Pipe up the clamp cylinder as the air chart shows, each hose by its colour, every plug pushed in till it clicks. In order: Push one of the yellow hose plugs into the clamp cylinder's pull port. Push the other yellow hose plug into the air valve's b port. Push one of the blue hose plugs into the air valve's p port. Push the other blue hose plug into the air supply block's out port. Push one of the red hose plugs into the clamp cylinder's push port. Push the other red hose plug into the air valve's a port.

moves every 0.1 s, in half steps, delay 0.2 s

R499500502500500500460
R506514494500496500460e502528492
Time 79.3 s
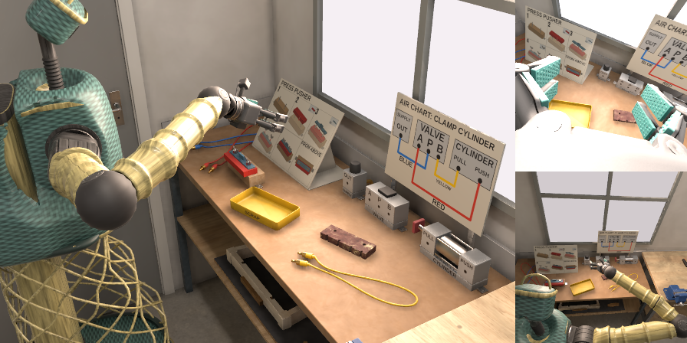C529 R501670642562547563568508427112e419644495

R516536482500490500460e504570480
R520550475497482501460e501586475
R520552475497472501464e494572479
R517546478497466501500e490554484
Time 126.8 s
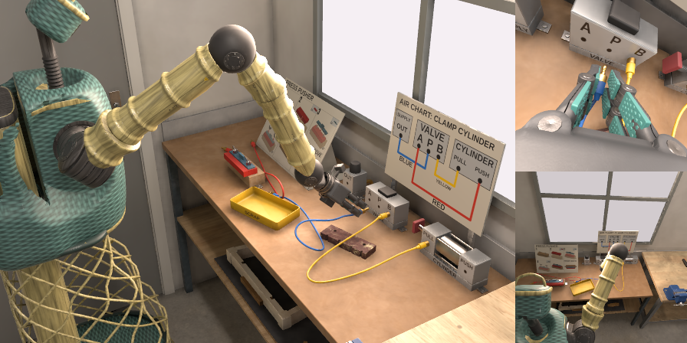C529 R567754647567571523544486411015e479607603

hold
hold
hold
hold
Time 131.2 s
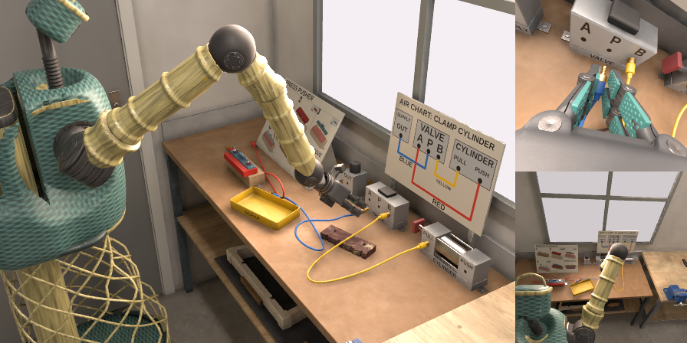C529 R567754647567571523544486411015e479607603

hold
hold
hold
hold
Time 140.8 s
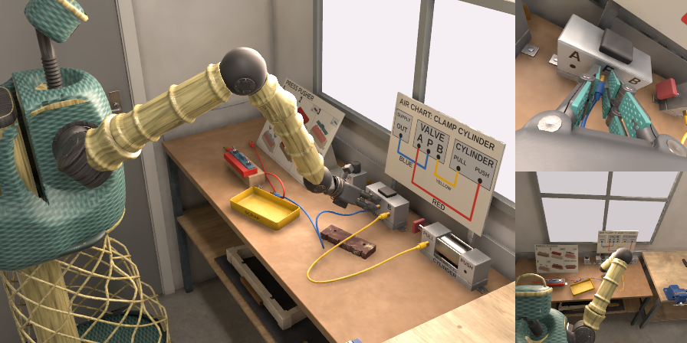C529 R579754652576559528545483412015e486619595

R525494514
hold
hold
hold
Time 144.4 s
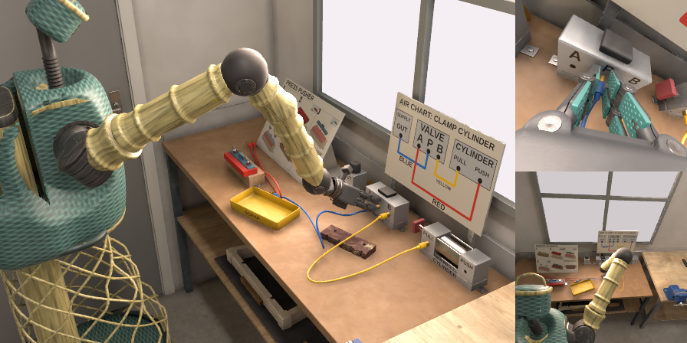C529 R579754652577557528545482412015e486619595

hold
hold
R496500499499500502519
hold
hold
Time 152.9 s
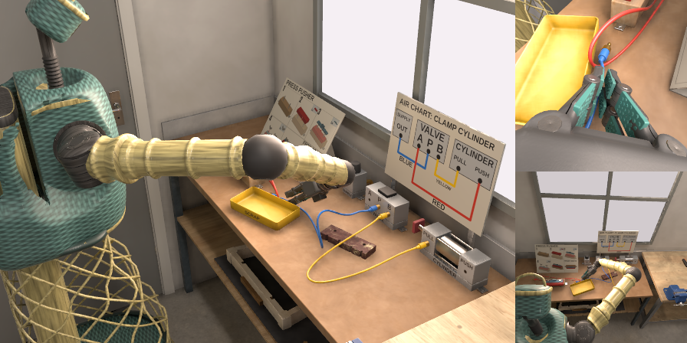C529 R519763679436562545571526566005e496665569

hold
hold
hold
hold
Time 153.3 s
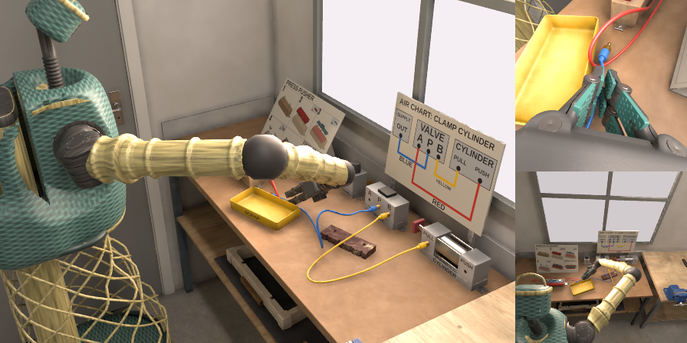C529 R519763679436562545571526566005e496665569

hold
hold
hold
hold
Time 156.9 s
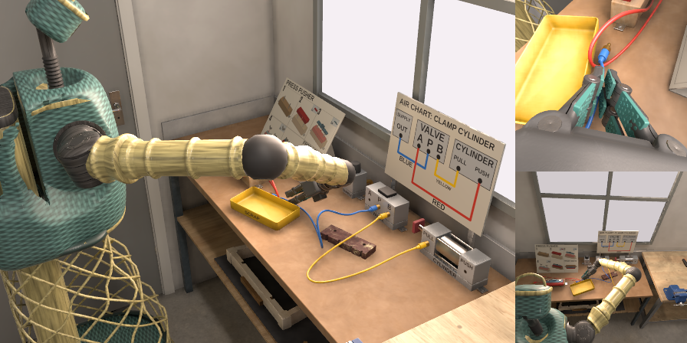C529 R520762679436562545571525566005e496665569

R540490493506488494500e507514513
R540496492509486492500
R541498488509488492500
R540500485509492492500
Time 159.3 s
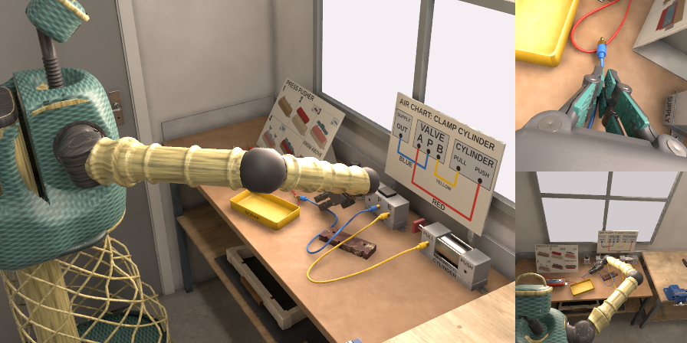C529 R543763671450565558576500565005e494671563

hold
hold
hold
hold
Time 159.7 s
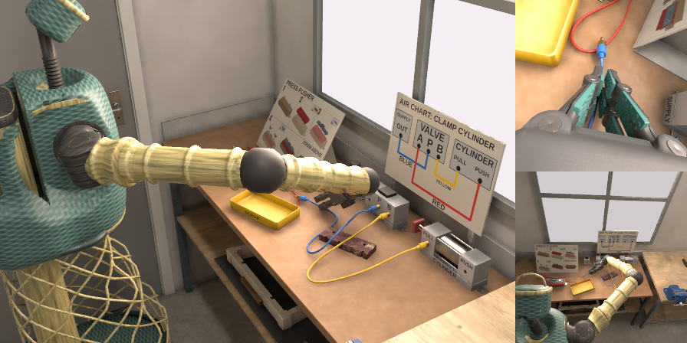C529 R543763671450565558576500565005e494671564

hold
hold
hold
hold
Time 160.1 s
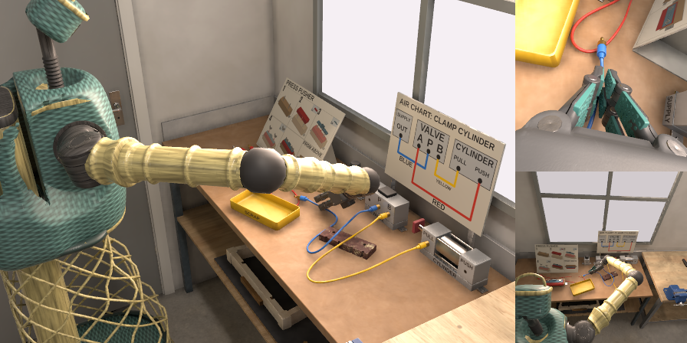C529 R543763671450565558576500565005e494671564

hold
hold
hold
hold
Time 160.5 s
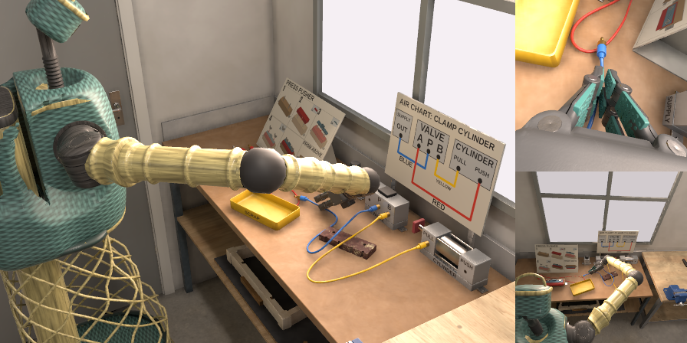C529 R543763671450565558576500565005e494671564

hold
hold
hold
hold
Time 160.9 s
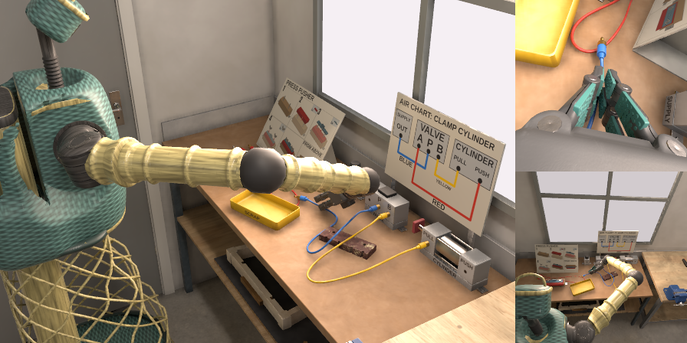C529 R543763671450565558576500565005e494671564

hold
hold
hold
hold
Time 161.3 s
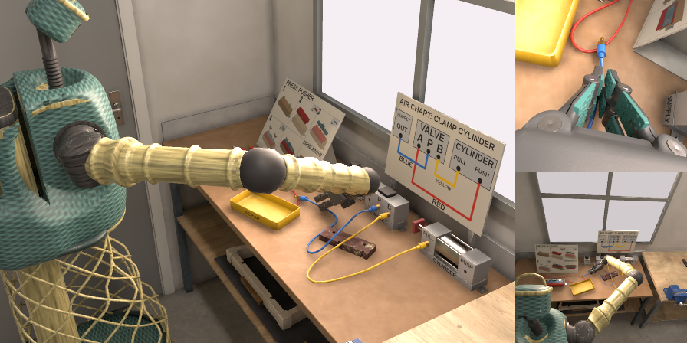C529 R543763671450565558576500565005e494671564

hold
hold
hold
hold
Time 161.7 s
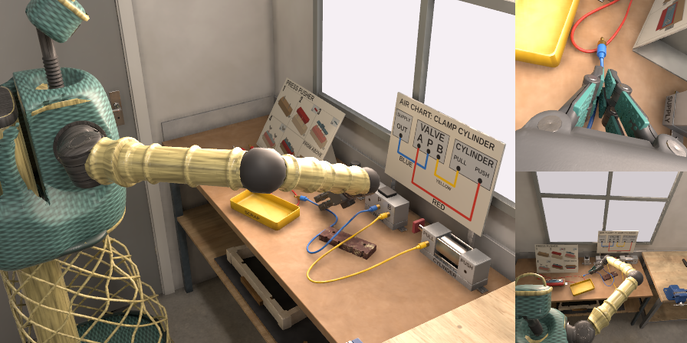C529 R543763671450565558576500565005e494671564

hold
hold
hold
hold
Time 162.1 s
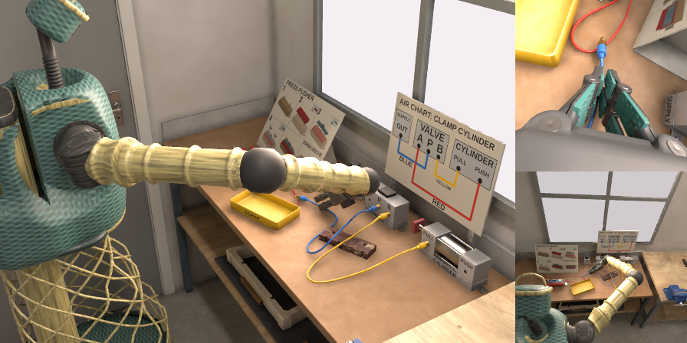C529 R543763671450565558576500565005e494671564

hold
hold
hold
hold
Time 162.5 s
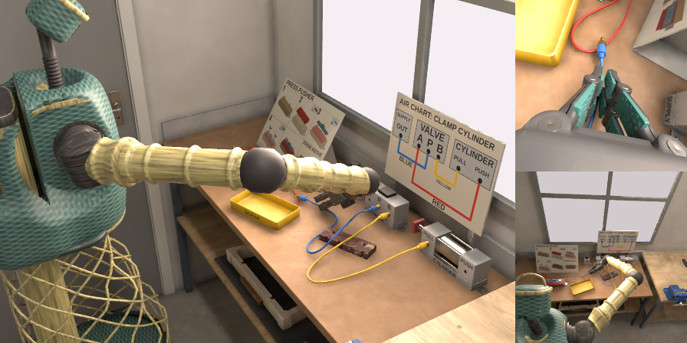C529 R543763671450565558576500565005e494671564

hold
hold
hold
hold
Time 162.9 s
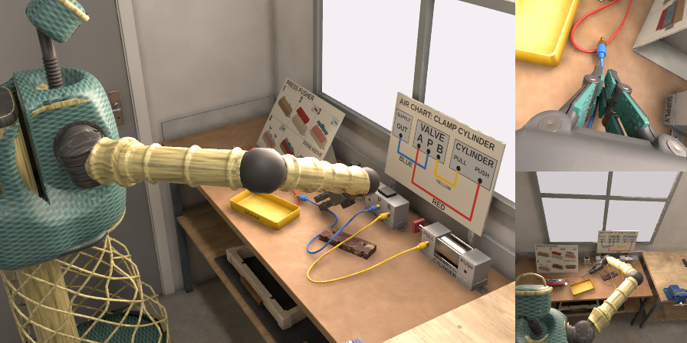C529 R543763671450565558576500565005e494671564

hold
hold
hold
hold
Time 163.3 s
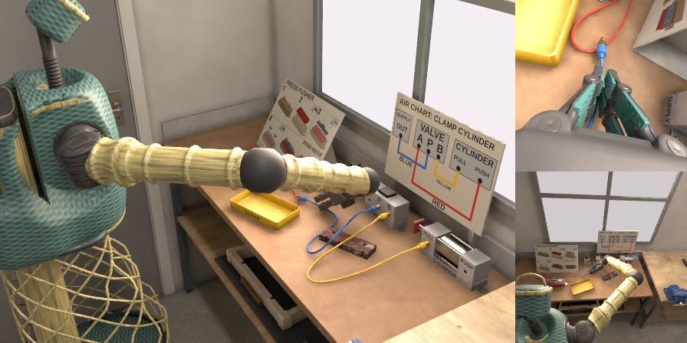C529 R543763671450565558576500565005e494671564

hold
hold
hold
hold
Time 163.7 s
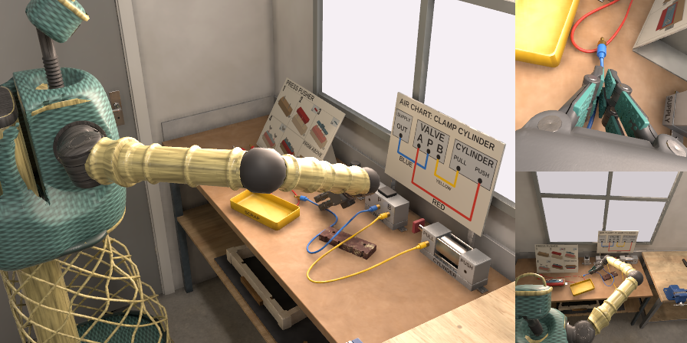C529 R543763671450565558576500565005e494671564

hold
hold
hold
hold
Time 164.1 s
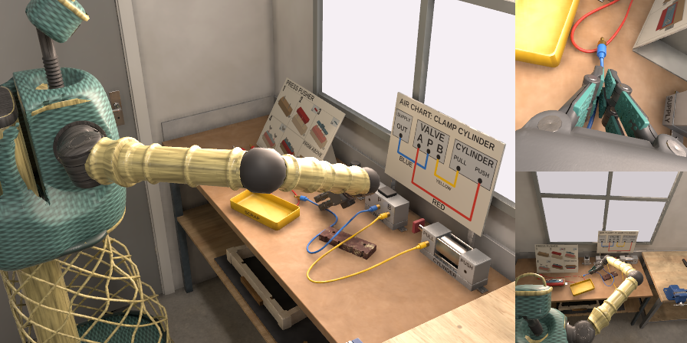C529 R543763671450565558576500565005e494671564

hold
hold
hold
hold
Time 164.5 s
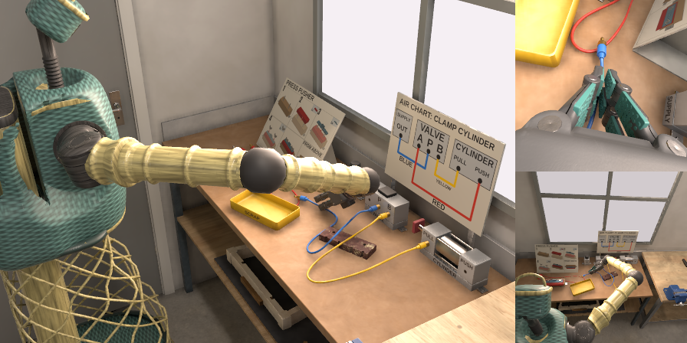C529 R543763671450565558576500565005e494671564

hold
hold
hold
hold
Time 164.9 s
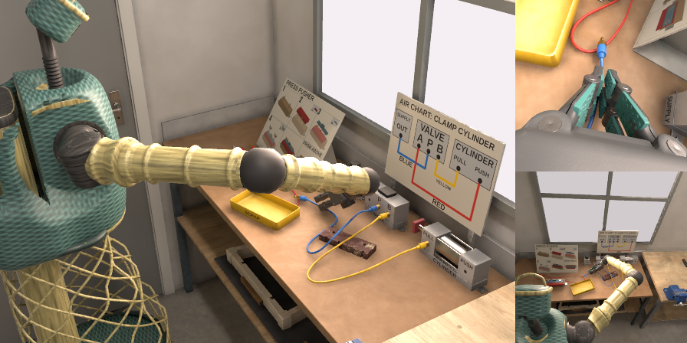C529 R543763671450565558576500565005e494671564

hold
hold
hold
hold
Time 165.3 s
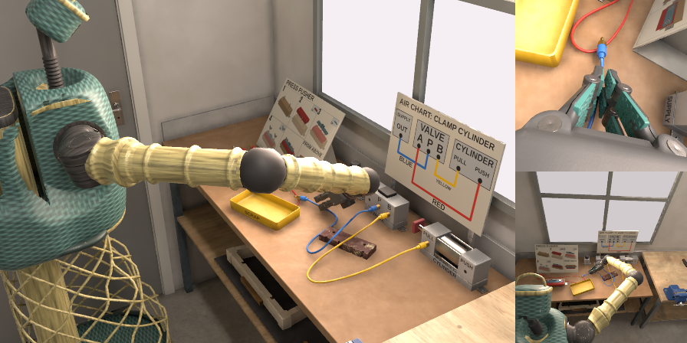C529 R543763671450565558576500565005e494671564

hold
hold
hold
hold
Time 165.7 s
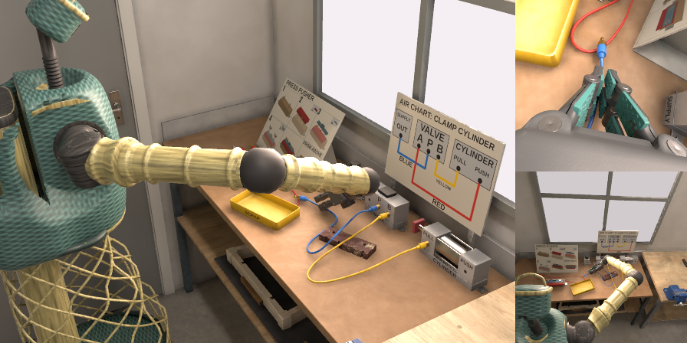C529 R543763671450565558576500565005e494671564

hold
hold
hold
hold
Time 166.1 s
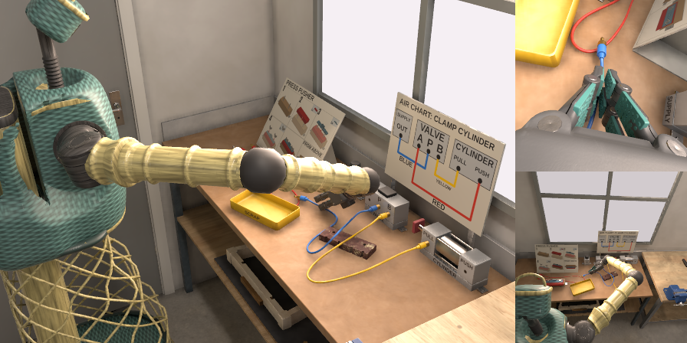C529 R543763671450565558576500565005e494671564

hold
hold
hold
hold
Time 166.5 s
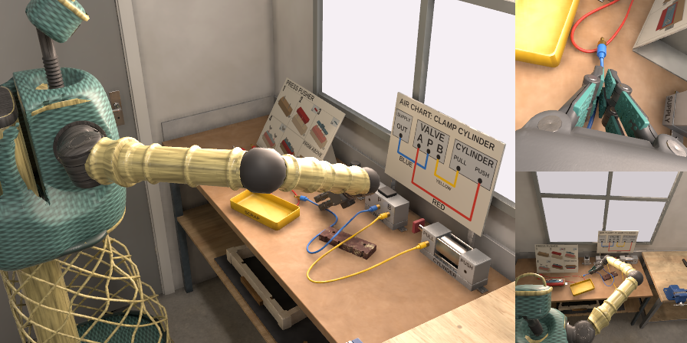C529 R543763671450565558576500565005e494671564

hold
hold
hold
hold
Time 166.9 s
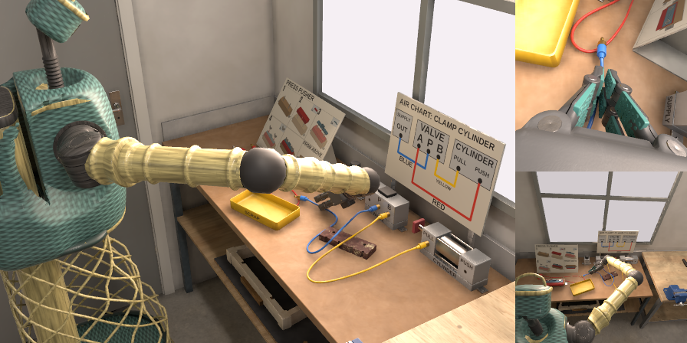C529 R543763671450565558576500565005e494671564

hold
hold
hold
hold
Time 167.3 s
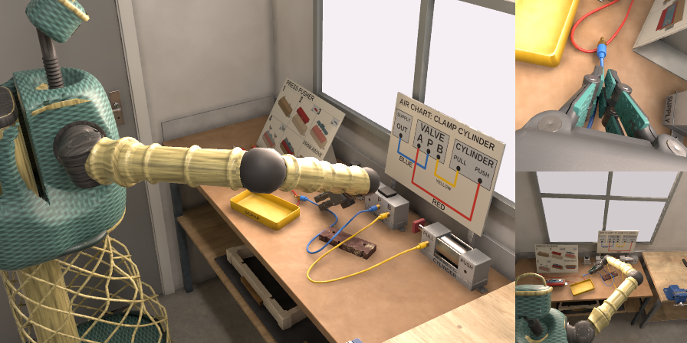C529 R543763671450565558576500565005e494671564

hold
hold
hold
hold
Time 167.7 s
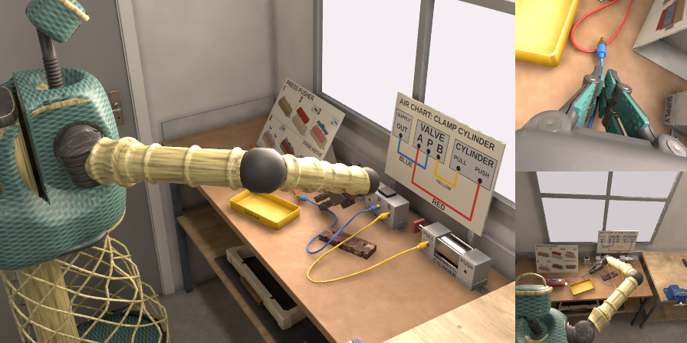C529 R543763671450565558576500565005e494671564

hold
hold
hold
hold
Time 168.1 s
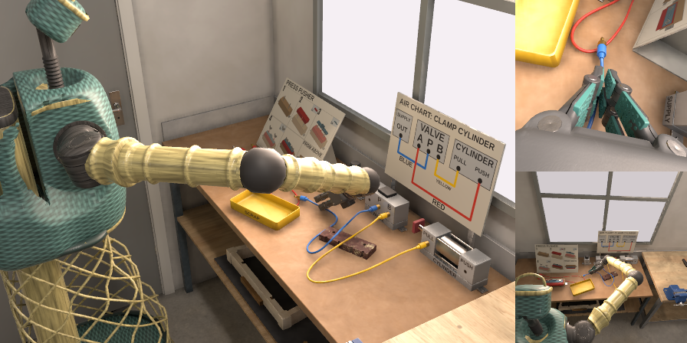C529 R543763671450565558576500565005e494671564

hold
hold
hold
hold
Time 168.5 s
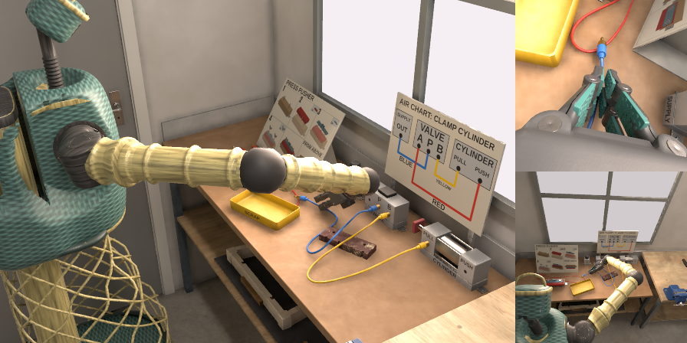C529 R543763671450565558576500565005e494671564

hold
hold
hold
hold
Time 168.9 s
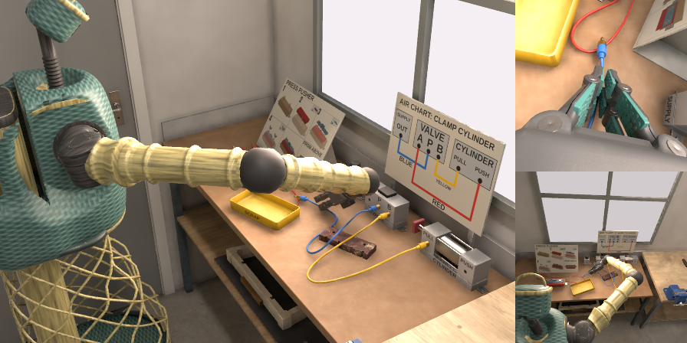C529 R543763671450565558576500565005e494671564

hold
hold
hold
hold
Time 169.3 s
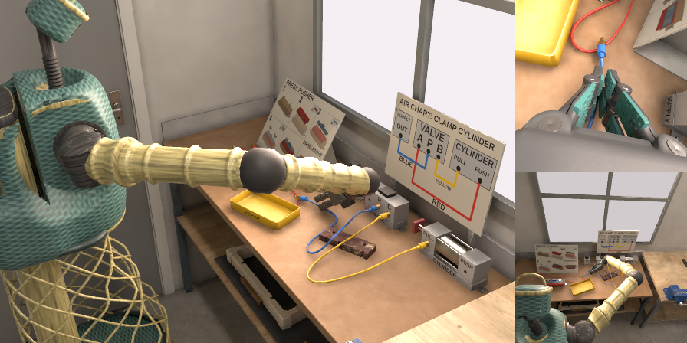C529 R543763671450565558576500565005e494671564

hold
hold
hold
hold
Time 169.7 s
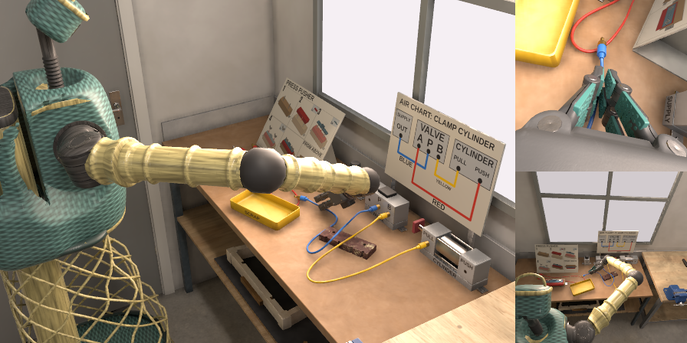C529 R543763671450565558576500565005e494671564

hold
hold
hold
R501496498500510500500
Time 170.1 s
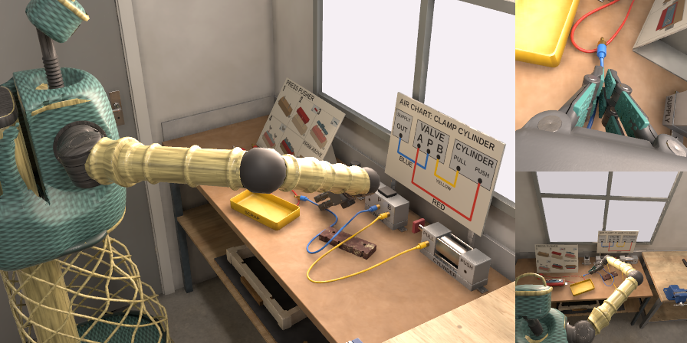C529 R543763671450565558576500565005e494671564

R501494496500520500500e485502466
R500492494500528500500
R500496492500532500500
R502502492502532501500
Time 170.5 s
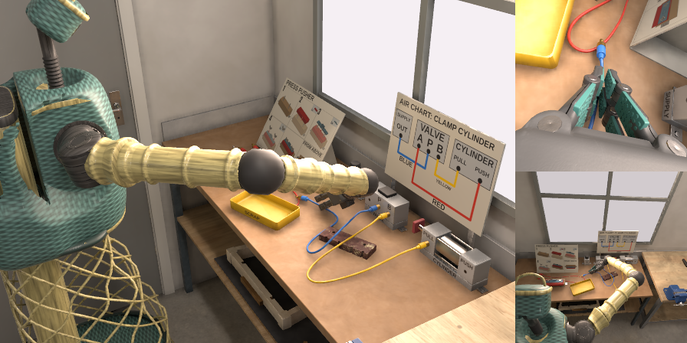C529 R543762671454565561580500560005e493671560

R502506492502530501500
R502510492500524500500
R501508496500516500500
R501502498500508500500
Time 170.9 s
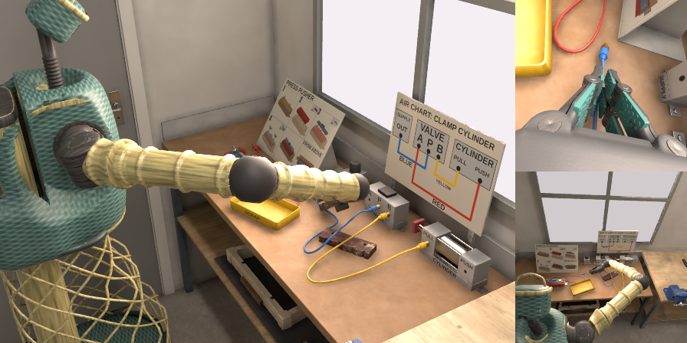C529 R544763669469564571592500540005e488670551

R498498499498504499500
hold
hold
hold
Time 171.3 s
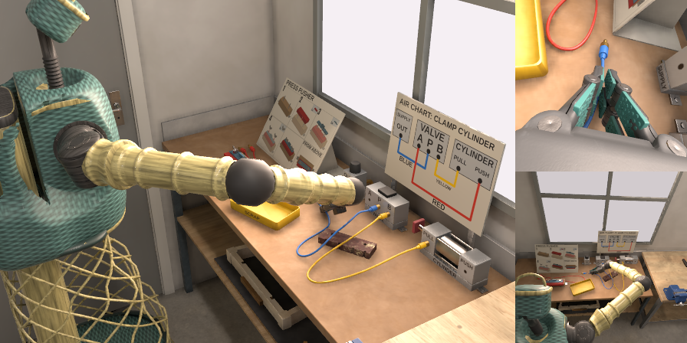C529 R544764668475564572595500532005e487669549

hold
hold
R499500502
hold
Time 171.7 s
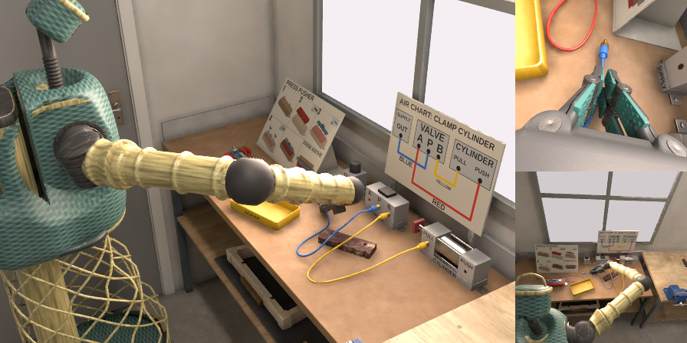C529 R544764668475565572595500532005e487669549

hold
hold
R497500501500500500529
hold
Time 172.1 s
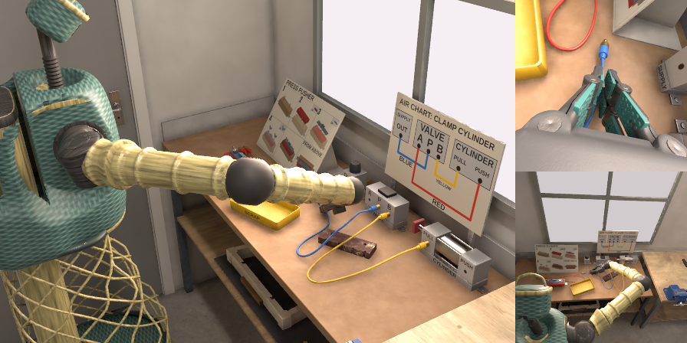C529 R544764668475565572595500532005e487669549

hold
R500498500
hold
hold
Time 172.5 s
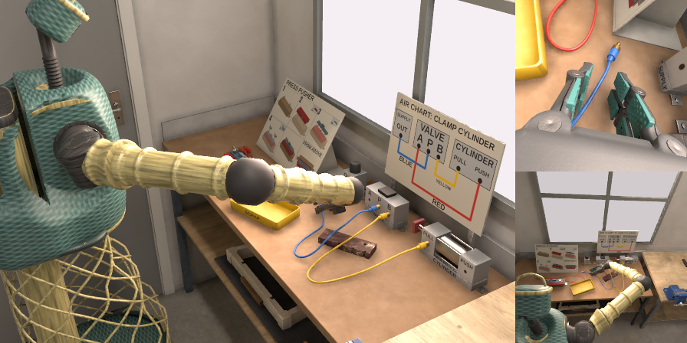C529 R544764668475565572595500532034e487669549

R499486502
R497464503
R492450512502494501500
R484450526506484502500e505494510
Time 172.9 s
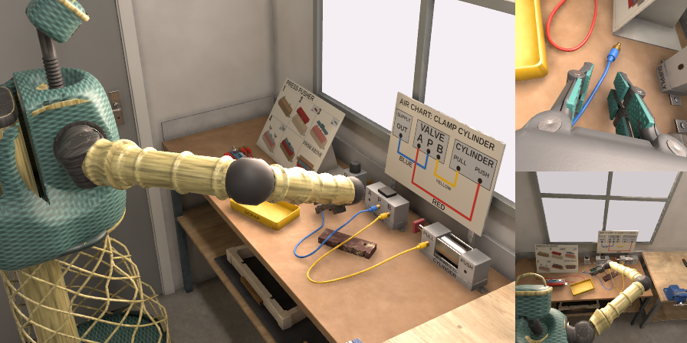C529 R544763668475564572595500532035e487669549

R477464535506478502500e512502521
R476480537505476504500e516506528
R477486533507478504500
R481490528506484502500
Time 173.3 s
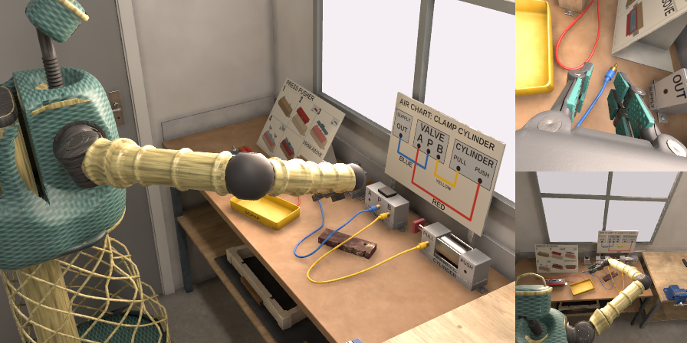C529 R541753673468562571591500541034e487666550

R489496515502490501500
hold
hold
hold
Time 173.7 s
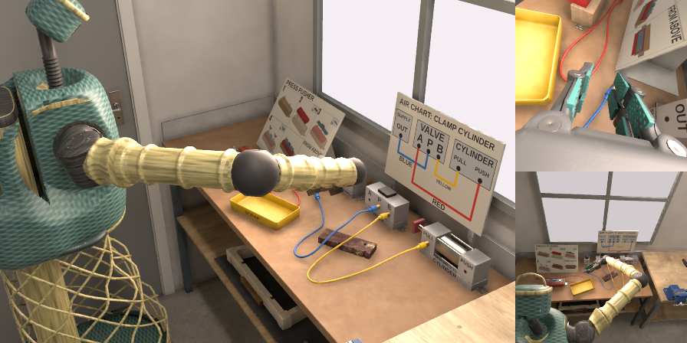C529 R537751678458559569585500553034e490667556

R500502506500508500500
R503506511500518500500
R504510516500524500500
R505514516500530500500
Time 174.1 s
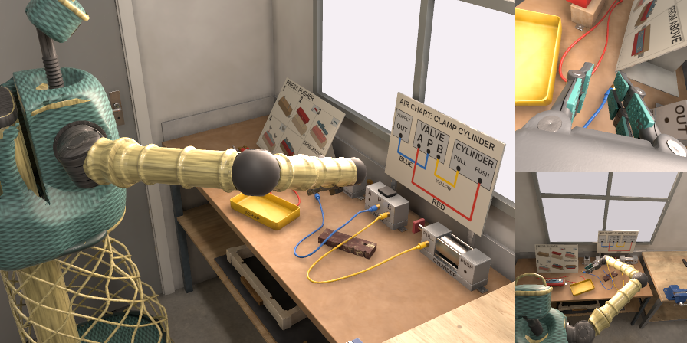C529 R537752679459559569586500551035e490667556

R507518519498532499500
R507516519498534499500
R507514519501534498500
R506516514501532498500e495502490
